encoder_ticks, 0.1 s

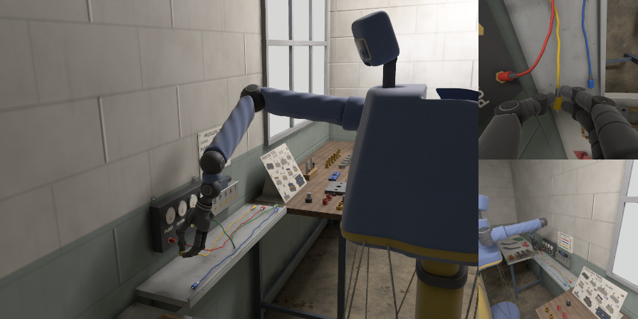R joints 100 6 -117 104 -54 -19 20, 741 183 127, 37 19 -91, -91 28 -31, 7, tips 0 -16 175, 15 11 177, -15 15 177. Torso joints 824. Base. Camera -98 1441 841, 42 -88 -24, -91 -42 -4
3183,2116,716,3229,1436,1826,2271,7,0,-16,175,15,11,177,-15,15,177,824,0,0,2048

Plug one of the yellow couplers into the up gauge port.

3179,2161,718,3304,1445,1697,2402,0,0,13,158,15,-13,165,-15,-9,166,823,0,0,2048
